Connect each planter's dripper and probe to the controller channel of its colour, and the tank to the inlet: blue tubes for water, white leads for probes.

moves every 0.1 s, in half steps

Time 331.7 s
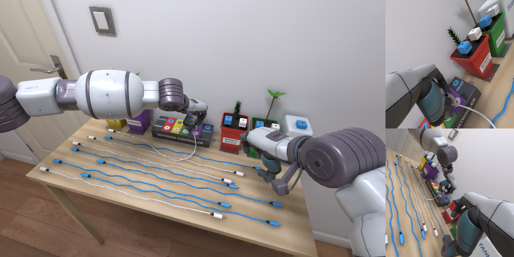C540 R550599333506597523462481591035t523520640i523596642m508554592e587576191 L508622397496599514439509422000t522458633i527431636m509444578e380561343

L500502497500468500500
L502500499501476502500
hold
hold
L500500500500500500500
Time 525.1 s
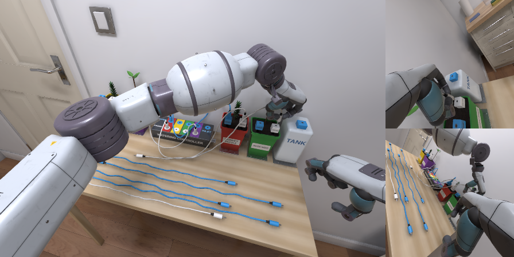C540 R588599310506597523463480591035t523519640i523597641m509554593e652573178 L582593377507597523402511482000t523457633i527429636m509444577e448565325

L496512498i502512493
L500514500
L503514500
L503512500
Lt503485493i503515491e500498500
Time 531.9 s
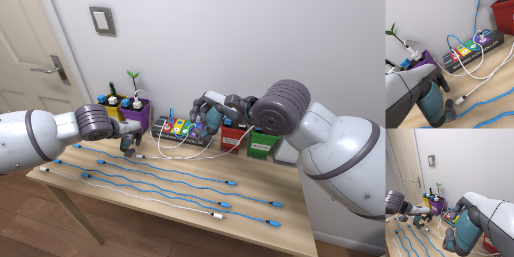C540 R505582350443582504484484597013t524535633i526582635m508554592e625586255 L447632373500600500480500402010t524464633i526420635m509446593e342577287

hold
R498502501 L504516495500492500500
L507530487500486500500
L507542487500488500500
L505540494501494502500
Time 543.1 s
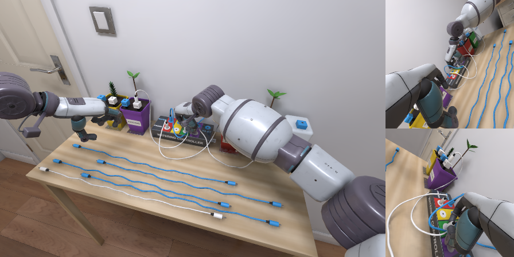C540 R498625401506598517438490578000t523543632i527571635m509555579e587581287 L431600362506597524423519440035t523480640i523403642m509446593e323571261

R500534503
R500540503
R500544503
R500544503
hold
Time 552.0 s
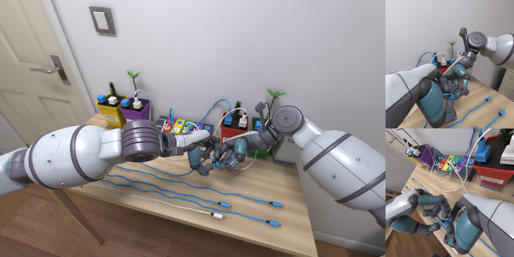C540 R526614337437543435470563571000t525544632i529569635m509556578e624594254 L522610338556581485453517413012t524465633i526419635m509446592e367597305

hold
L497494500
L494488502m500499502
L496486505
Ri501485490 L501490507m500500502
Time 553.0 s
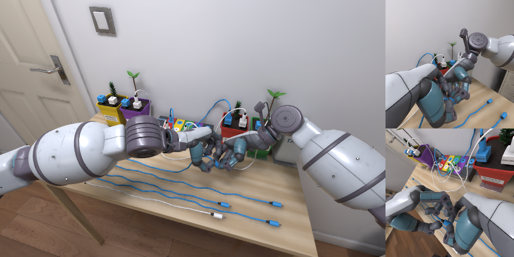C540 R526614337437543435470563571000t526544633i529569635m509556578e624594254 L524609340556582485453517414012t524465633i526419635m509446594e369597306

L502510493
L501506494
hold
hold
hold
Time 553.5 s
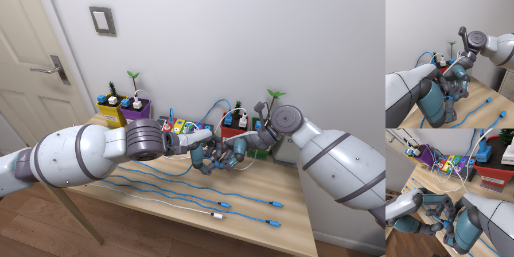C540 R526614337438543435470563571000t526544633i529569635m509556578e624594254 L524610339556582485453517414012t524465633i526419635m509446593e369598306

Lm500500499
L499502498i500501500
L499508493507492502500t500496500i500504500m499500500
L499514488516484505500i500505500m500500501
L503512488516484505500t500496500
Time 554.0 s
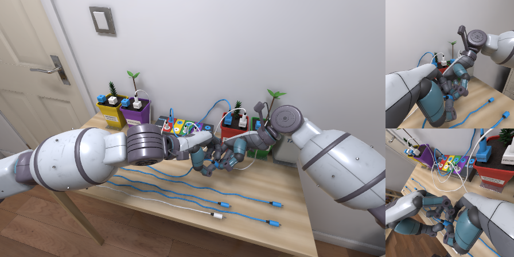C540 R526614337438543435470563571000t526544633i529569635m509556578e624594254 L524612339555583492457520412008t524462633i526422635m508446592e370599306

L505508494i500505500m500500501
L505506496i500505500
Lt500498500
Lt500497500i501505500m500500501
L503504498t500496500i501505500
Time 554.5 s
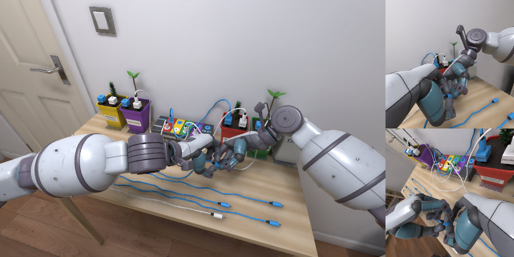C540 R526614337438543435470563571000t526544633i529569635m509556578e624594254 L524613338555584497460523411003t524460633i527427635m508446592e371600306

Lt500499499i500502499
Lt502489494i502511494m500500498
Lt503480490i504518489m500500496
Lt504476487i505522486
Lt503477488m500500496
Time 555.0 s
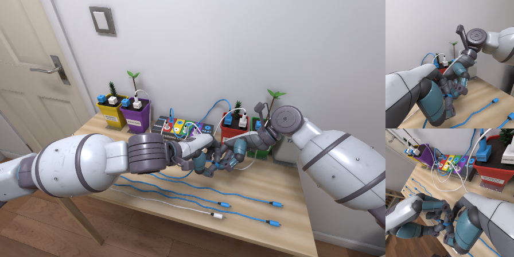C540 R526614337438543435470563571000t526544633i529569635m509556578e624594254 L524613338554584497460523411000t524458632i527429635m508444590e371601306

hold
Lm500500496
hold
hold
Lm500500496
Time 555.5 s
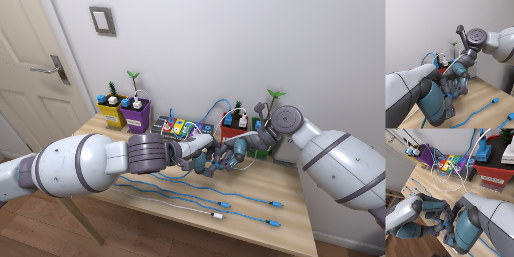C540 R526614337438543435470563571000t526544633i529569635m509556578e624594254 L524613338555584497460523411001t524458632i527429635m508443588e371601306

hold
hold
R500498503t503510496i500489494 Lm500500496
R501500502t501502499i500497499
Rt500499500i501500500
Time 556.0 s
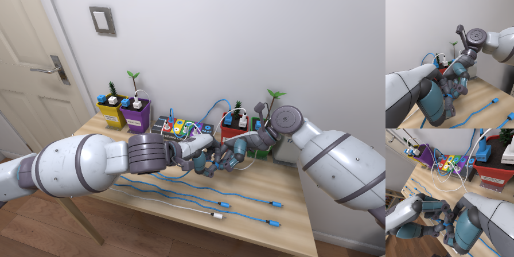C540 R526615337437543435470563571000t526543633i528570636m509556578e624594254 L524613338555584497460523411001t524457632i527430635m508442585e371601306

R503502500i501501500
R506504501t501500499i501501499
R512510499t501500499i500501499 Lt503478489i505520487m500500497
R524514502t500497499i500504499 Lt502482491i503517490
R534518504t499492501i498509500m500499505 Lt502486494i503514493m500500497
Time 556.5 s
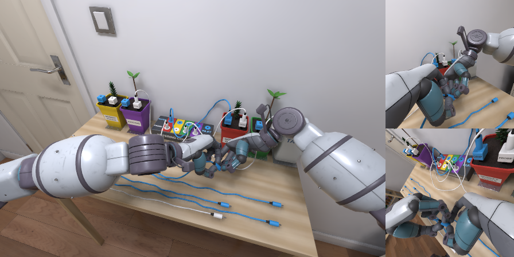C540 R528616337437543435470563571003t526541632i529572635m509556578e624595253 L524613338555584497460523411002t524458633i527430635m508441583e371601306

R541514511t499491501i498510500m500498509e507496492 Lt501489496i502511495m500500497
R540510512t499495500i498507500m500498509
R527504509t499500500i498503500m500499509 Lt501488495i500511494m500501498
Rm500500506
hold
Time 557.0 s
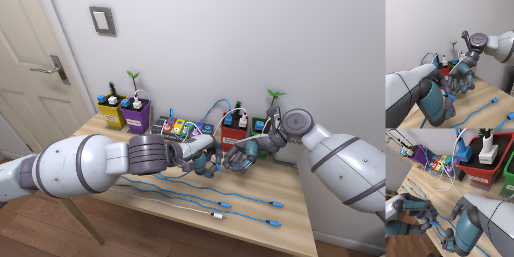C540 R536619339437543435470563571013t525535633i526581635m509554591e625594252 L524613338555584497460523411002t524458633i528430636m508441582e371601306

Lm500502498
Rm500500501
hold
hold
Lm501501498
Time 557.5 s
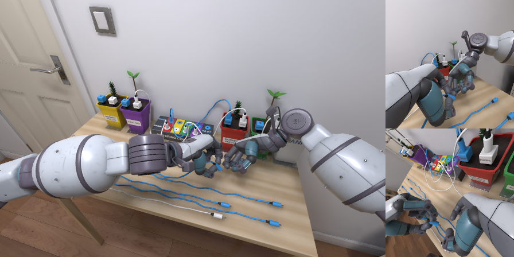C540 R536618339437543435470563571012t524535633i526581635m509554593e625594252 L524613338555584497460523411001t524458633i527430636m508443581e371601306

hold
hold
hold
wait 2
R514494495508498494500t500499500i500501500 L513492510505512504500
R527486486517496489500t500495500i499505500 L526482520513524507500
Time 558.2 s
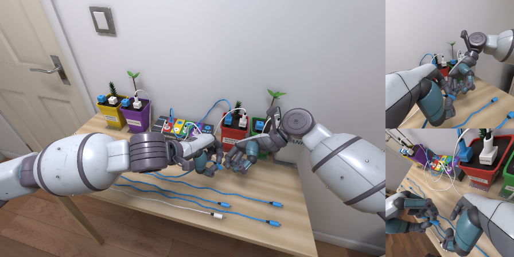C540 R537618339439547436471561573013t524535633i526582635m509554593e626594251 L526612339553585496455525414001t524458633i527430636m509443580e371600307

R543476477528494483500t500491502i499508500 L539472528519538511500t501486494i502512493e527456528
R552476472532492480500t500489501i499510501 L547466532523546513500t502484493i503514491e537440535
R555472470536492477500t497489506i498511506 L549460538525550513500t502482492i503517490
R553474471536490477500t497493505 L552460538525550513500t503480490i503519488
R554474468536490477500t499497503 L551462539525550513500t503478489i500520487
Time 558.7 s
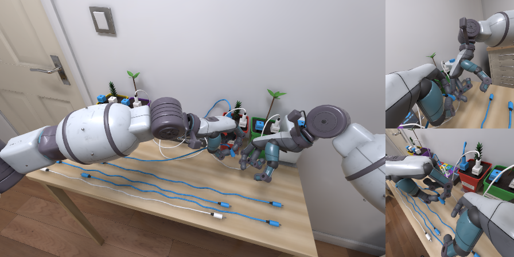C540 R551613332454574450474543587034t522521639i523597641m509554593e635587239 L537604348541591495423532445000t524457633i528430636m509443579e382587315

R554476468536492477500t500498501e538468435 L551464536525550513500t504475486i503523484
R554474468536492477500t501499501 L551462536525550513500
R554474468536492477500 L551462533525550513500
R554476468536492477500 L550464535527550515500
R554478468536492477500 L551466536528550513500
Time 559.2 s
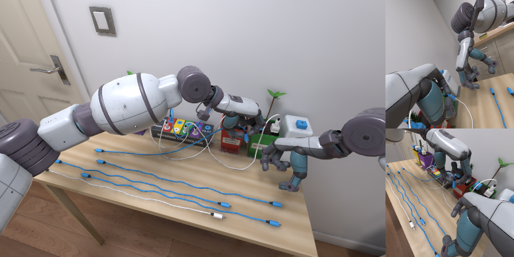C540 R565607325474593475475519595035t523520640i523597641m509554593e644581222 L550595357529596501405529491000t524457633i527430636m509443579e402579323

R553478467536490477500 L553464535528550513500
R553478467536490477500 L551466533527550515500e609466516
R553478467536492477500 L551464536527550515500e613456511
R554478468536492477500 L551470539527548515500e619454506
R554480468536492477500 L553484552525546513500e626460499
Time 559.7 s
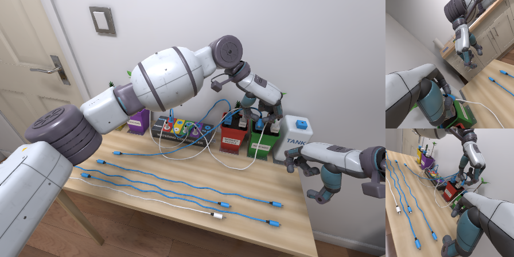C540 R580602318495600505468494595035t523520640i523597641m509554593e651577200 L562587367521597513409514538000t524457633i527430636m509443579e430571326

R553482467534492479500 L552504566521540511500e631464492
R543486471529494482500 L538524569515524509500
R531490481521494488500 L521534557
R515494491511496494500 L507526535504500502500
L499512516
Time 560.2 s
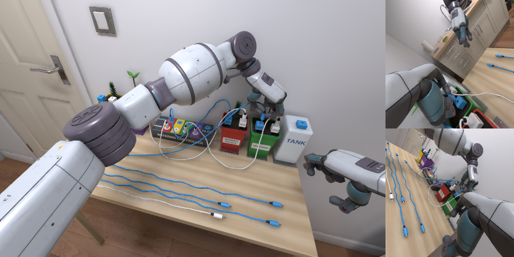C540 R589599314506597524462480591035t523520640i523597641m509554593e652574182 L569592380519597517415507553000t524457633i527430636m509443579e453567324

Lt503479489i504520487m500501499
R498502501500500500500 Lt502482492i503517490m500500497
L500500500500500500500t502486494i503513492
R500500500 Lt502488495i501512493m500500498
Lm500500501
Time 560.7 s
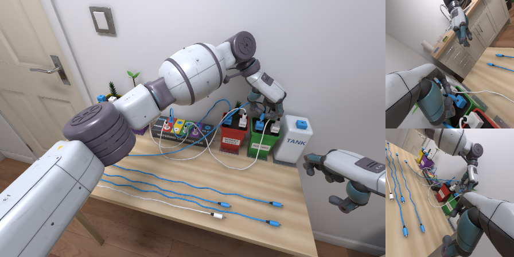C540 R589599314506597524462480591035t523520640i523597641m509554593e652574182 L569592380519597518415507553000t524457633i529430637m509443577e452567324

hold
Lt502487494i502514492
Lt502486494m500501501
Lt502486493
Li501515491
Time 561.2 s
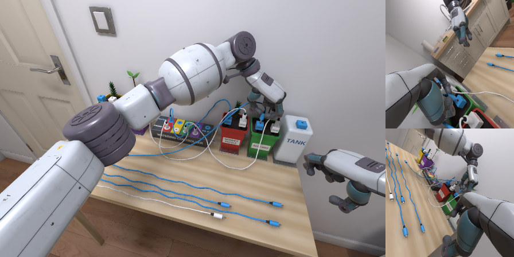C540 R589599314506597524462480591035t523520640i523597641m509554593e652574182 L569592380519597518415507553000t524457634i530430637m509444578e452567324

Lt502485493
hold
Lt502484492i499515490
Li499516490
Lt502483491
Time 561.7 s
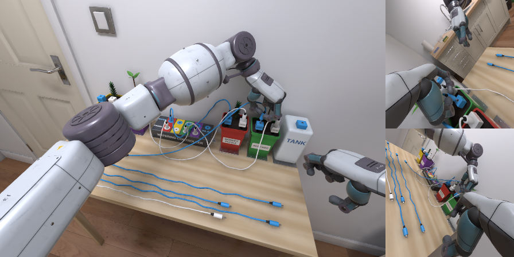C540 R589599314506597524462480591035t523520640i523597641m509554593e652574182 L569592380519597518415507552000t522456633i535432636m509444578e452567324

hold
Lt504483491i497516490
Lt505482491i498517489
Li500518488
Lt505480490i503520486
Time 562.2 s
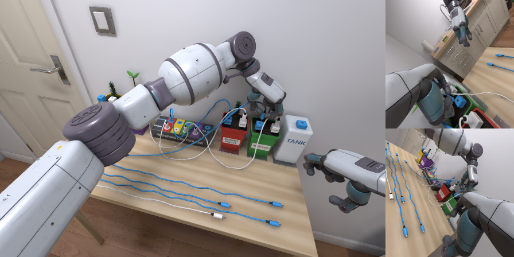C540 R589599314506597524462480591035t523520640i523597641m509554593e652574182 L569592380519597518415507552000t522456634i527429638m509444578e452567324

Lt504483491i503518488
Lt503486494i503515491m500499500
hold
L500502500498500501500m500500501
L500508497492500503500
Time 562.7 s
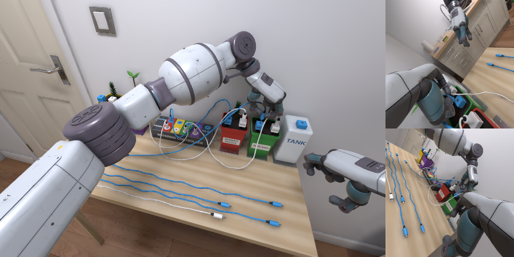C540 R589599314506597524462480591035t523520640i523597641m509554593e652574182 L569592380518597517415507552000t523457634i527429638m509444577e453567324

L500512497487500503500
L500516497490500503500
L500516500
L500512500
L500508500
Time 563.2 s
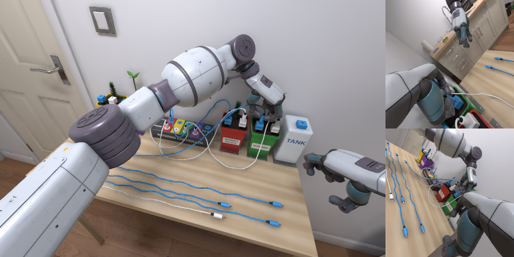C540 R589599314506597524462480591035t523520640i523597641m509554593e652574182 L569595380516598511415508552000t523457634i527430638m509444578e455568324

Lt503484492i504517489
L501508502t503481490i504519487
Lt504479489i505521486
Lt504477487i505523484
Lt505474484i506526481
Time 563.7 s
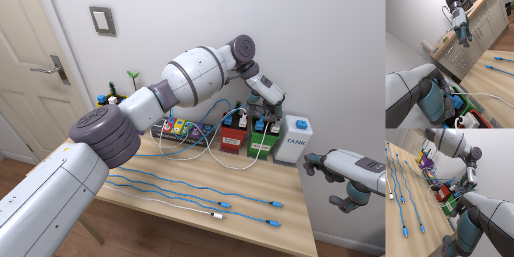C540 R589599314506597524462480591035t523520640i523597641m509554593e652574182 L569595380516598512415508552000t523457634i527430638m509444578e455568324

hold
L500512500
L500518500
L501526502
L501530502
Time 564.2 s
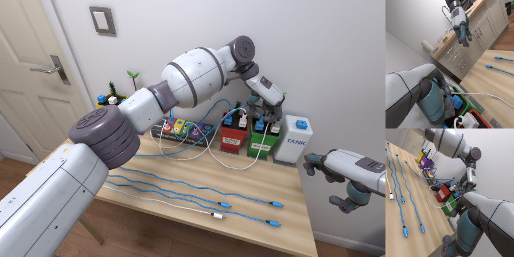C540 R588599314506597524462480591035t523520640i523597641m509554593e652574182 L569596380517598512415508552000t523457634i527429638m509444578e455569324

L500536503
L501542504
L501544504
L502544503
L502544503
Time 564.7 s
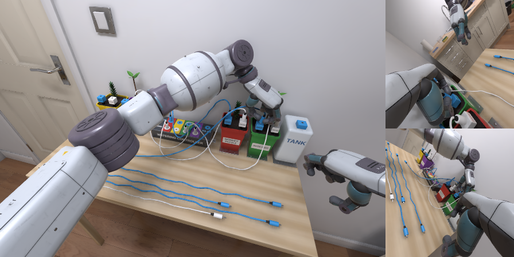C540 R588599313506597524462480590035t523520640i523597641m509554593e652574182 L569599380517598512415508552000t521456633i527429638m509444576e455571324

L504540505
L502534503
L502534503498500501500
hold
hold
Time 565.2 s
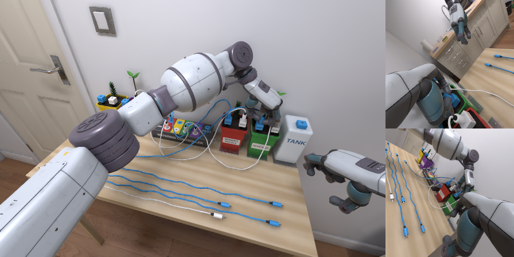C540 R588599314506597524462480590035t523520640i523597641m509554593e652574182 L569599380517598512415509552000t521456633i527429638m509444576e455572324

L504518502e500498500
L503504500
L503500500
L503496500
L502498499
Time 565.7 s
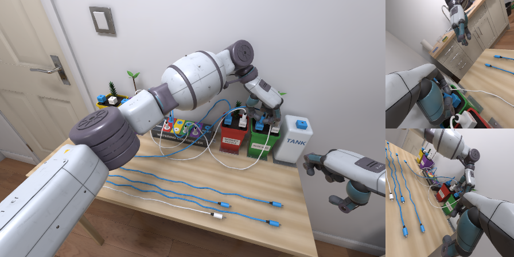C540 R589599314506597524462480591035t523520640i523597641m509554593e652574182 L569598380517598511415508552000t523456634i527430638m509444576e455570324

hold
hold
hold
L500502500
L501502502
L501506502
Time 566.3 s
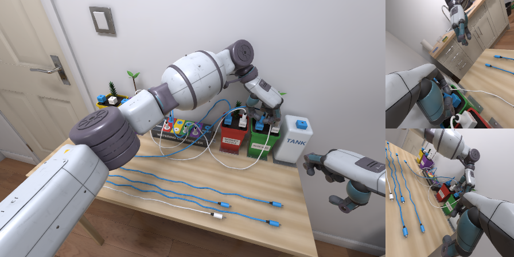C540 R589599314506597524462480591035t523520640i523597641m509554593e652574182 L569598380517598511415508552000t523456634i527429638m509444576e455570324

L501510502
L501514502
L501518502
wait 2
L500510503
L500502503
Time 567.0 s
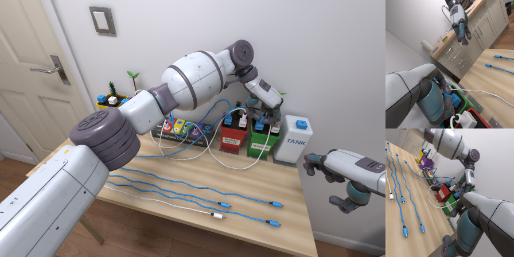C540 R589599314506597524462480591035t523520640i523597641m509554593e652574182 L569598380517598511415509552000t523456634i527429638m509444576e455570324

L501500502
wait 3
Lt505476486i506524483
Lt504482490i504518487m500501506
Lt502495496i501504494m500501507
Lt501504499i500495497m499500512
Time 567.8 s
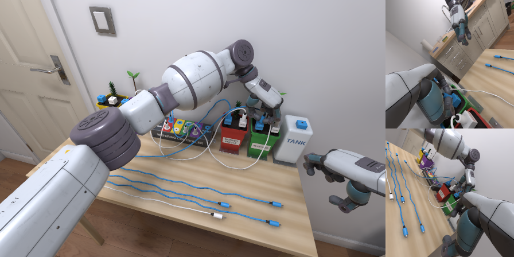C540 R589599314506597524462480591035t523520640i523597641m509554593e652574182 L569598380517598511415509552000t523456634i527429638m509445577e455570324

Lt501505499i499493497m499500512
Lt501506500i500494498m499500513
Lt500505501m500499514
Lt500504501i500498499m500498515
L500510503i499500499m500497513
